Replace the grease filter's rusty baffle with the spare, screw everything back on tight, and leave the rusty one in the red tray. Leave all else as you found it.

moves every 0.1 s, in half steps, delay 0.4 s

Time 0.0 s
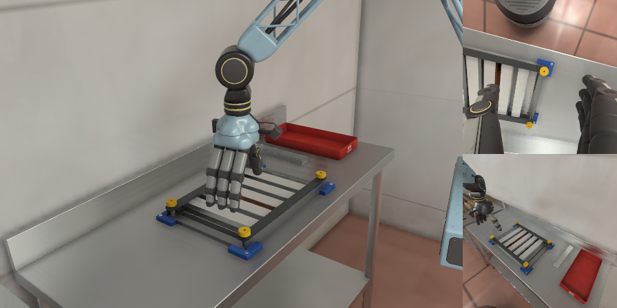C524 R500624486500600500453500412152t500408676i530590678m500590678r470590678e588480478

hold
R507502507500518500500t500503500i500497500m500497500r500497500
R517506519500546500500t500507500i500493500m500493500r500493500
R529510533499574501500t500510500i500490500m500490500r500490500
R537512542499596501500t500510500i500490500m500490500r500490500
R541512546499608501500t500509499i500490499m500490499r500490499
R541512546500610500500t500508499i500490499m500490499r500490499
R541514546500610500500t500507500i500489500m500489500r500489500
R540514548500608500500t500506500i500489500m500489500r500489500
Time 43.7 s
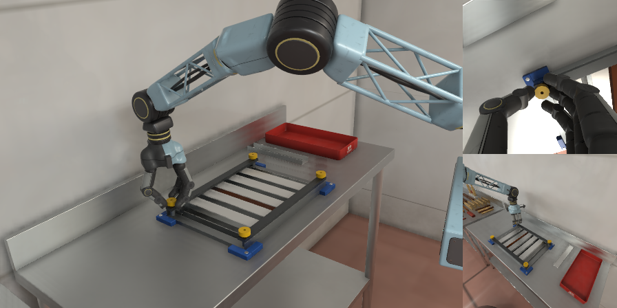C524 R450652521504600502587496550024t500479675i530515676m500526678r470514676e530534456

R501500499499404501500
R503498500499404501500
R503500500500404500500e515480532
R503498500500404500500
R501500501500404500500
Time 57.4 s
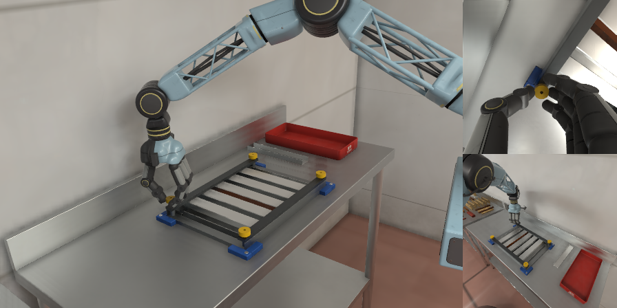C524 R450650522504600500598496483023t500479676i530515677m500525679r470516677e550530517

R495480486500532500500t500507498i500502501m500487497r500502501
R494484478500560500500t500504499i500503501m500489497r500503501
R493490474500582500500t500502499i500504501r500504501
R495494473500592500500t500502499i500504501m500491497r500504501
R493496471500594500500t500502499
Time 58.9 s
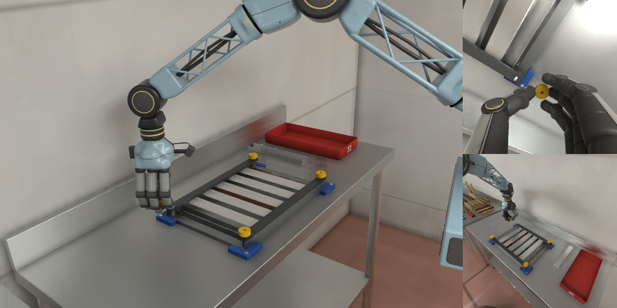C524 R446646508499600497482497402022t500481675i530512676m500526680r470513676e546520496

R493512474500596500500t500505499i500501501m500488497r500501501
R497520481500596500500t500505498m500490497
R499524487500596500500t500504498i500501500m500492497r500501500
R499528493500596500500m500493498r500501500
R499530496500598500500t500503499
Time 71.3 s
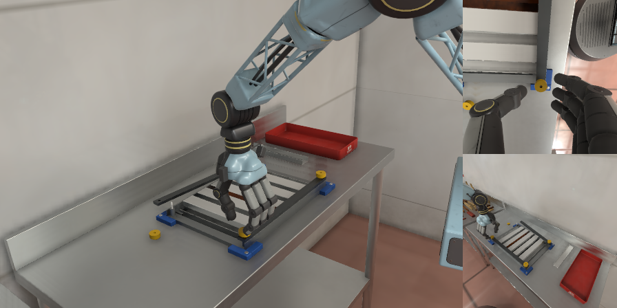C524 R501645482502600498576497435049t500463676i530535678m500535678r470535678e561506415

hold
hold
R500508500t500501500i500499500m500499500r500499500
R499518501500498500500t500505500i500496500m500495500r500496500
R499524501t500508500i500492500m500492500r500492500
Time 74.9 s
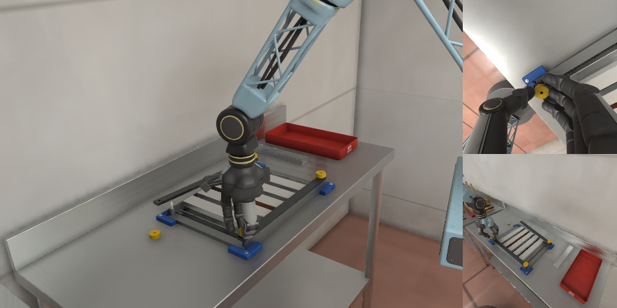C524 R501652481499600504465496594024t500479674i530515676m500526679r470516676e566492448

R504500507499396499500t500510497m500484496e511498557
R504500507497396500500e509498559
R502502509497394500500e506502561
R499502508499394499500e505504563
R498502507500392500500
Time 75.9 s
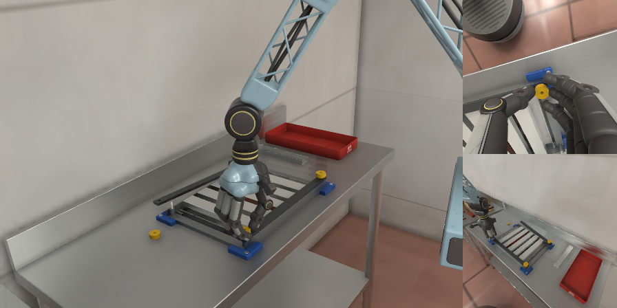C524 R502652482498600498421497438024t500479675i530515676m500527679r470515676e572489477

R494502502500390500500
R494502500500392500500
R494502500500392500500
R496502498499390501500e500520545
R496502498500390500500
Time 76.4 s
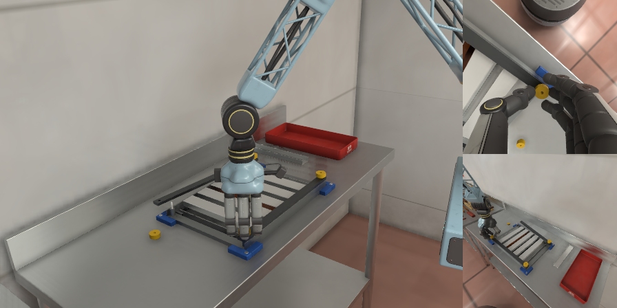C524 R501651483501600496506496400024t500479675i530514676m500527679r470514676e573492492

R497502497500390500500
R499502496500392500500
R499502496499406501500
R500502497500422500500e503524543
R500502497500452500500
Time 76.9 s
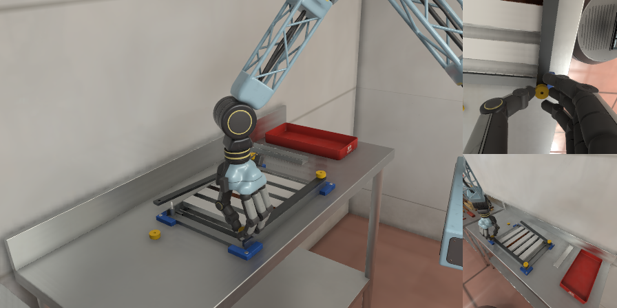C524 R500651482503600498586496449024t500479675i530514676m500527679r470514676e573497504

hold
Rt500510497i500499500m500482495r500499500
hold
Rt500508498m500486496
R503498500t500503499m500494499
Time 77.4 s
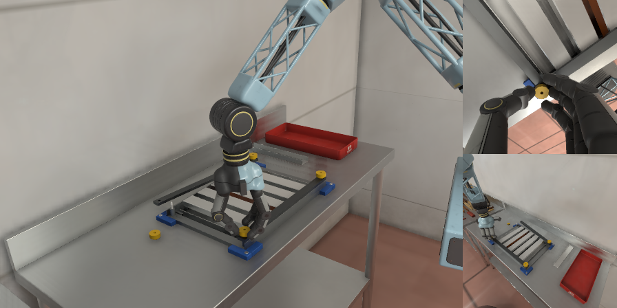C524 R500652482504600501598496521024t500479675i530514676m500527679r470514676e574503514

R503496500t500500499i500501500m500501500r500501500
R503496500500502500500t500500499i500502500r500502500
R503498500500506500500t500500499
R501498501500530500500t500499500i500502500m500501500r500502500
R501500501500558500500t500498500i500504500m500503500r500504500
R501500501500584500500t500494500i500509501m500505500r500509501
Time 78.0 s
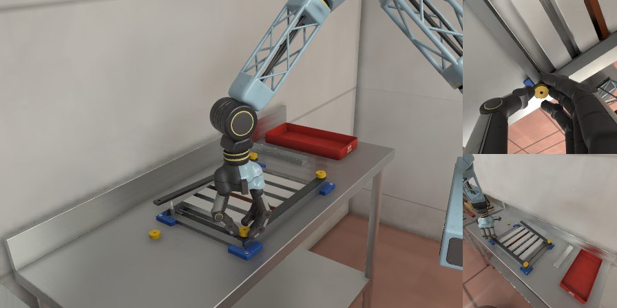C524 R500651482504600501597496522026t500478676i530513676m500527679r470514676e574502514

R501500501500600500500i500511501m500503499r500510501
R501498504500606500500i500509501m500500499r500508501
R503500503500608500500i500506501m500498499r500505501
R503500503500608500500m500497500r500503501
R503500500501608499500
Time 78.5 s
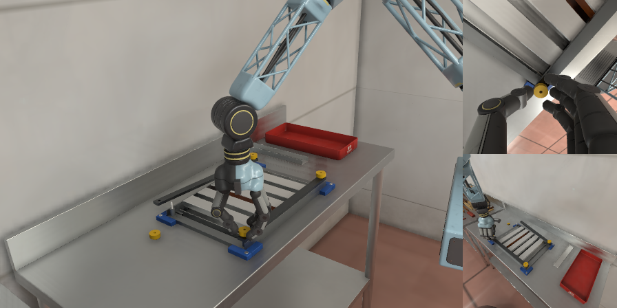C524 R500651482504600499599496485032t500475675i530518676m500530679r470519676e574500510

R501498499501608499500m500498500
R501500499500608500500
R503500500500608500500
R503500500500608500500
R503500497501608499500
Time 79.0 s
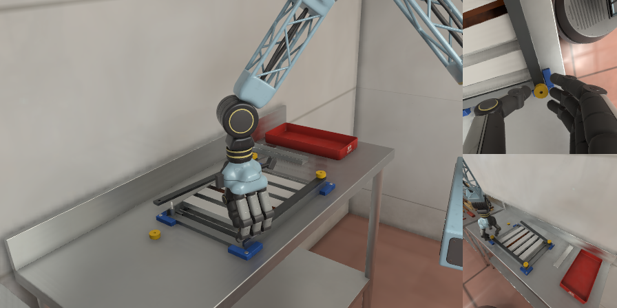C524 R501651482502600497544496410035t500470675i530527678m500529678r470527678e574494498

R501500499501608499500
R501500499500606500500
R501500499500604500500
R501498499501602499500
R501498499501602499500
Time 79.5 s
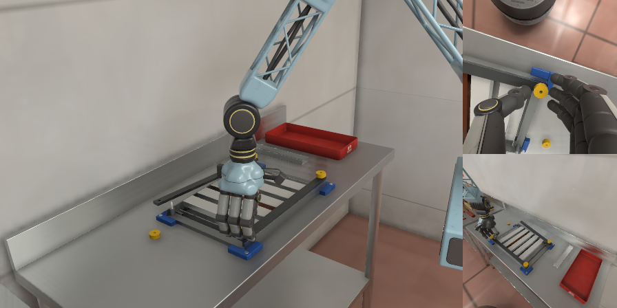C524 R501651482499600497451497413034t500470675i530528678m500528678r470527678e573490485

R500500497503604500500
R501500499501604501500
R500500497500604500500
R500500500500604500500e487506437
R499500499501602499500
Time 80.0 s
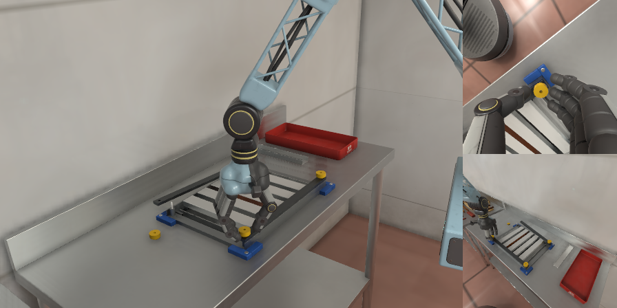C524 R501651482497600499401497488034t500470675i530528678m500528678r470528678e571489471

R497500497501602499500
R497500500501604499500
R499500501503604500500
R499500499503606500500
R499500499501608501500t500499501
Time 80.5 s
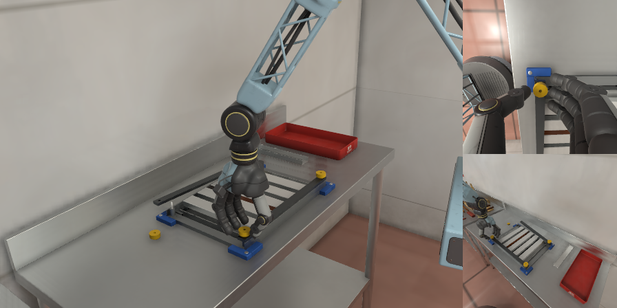C524 R501651482498600502432497573034t500470675i530528678m500528678r470528678e568490456

R499502501500608500500
R499500501500608500500
R499500501501608499500
R499500501501608499500
R499500501501608499500
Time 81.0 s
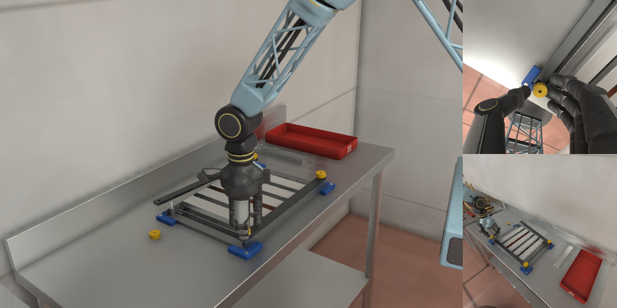C524 R501651482501600503519497598034t500470675i530528678m500528678r470528678e565493442

R500500503500608500500
R501500501500606500500
R501502501501606499500e485534449
R501500501501604499500
R501500501500594500500
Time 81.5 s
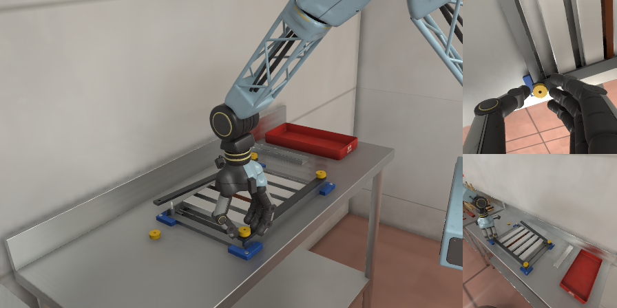C524 R500651482504600501592496539035t500469676i530528678m500528678r470528678e561500429

R501500504500582500500
R500500503500554500500
hold
hold
hold
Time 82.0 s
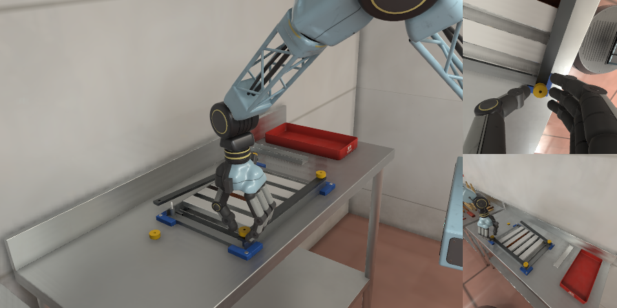C524 R500651482503600498587496450035t500469676i530528678m500528678r470528678e558507417

R500502500t500502500m500498500
Rt500505500i500496501m500495500r500496501
R500502500500498500500t500506500i500493501m500495500
R500502497t500506500i500495500m500494500r500495500
R499504499t500506500i500494500m500500499r500494500
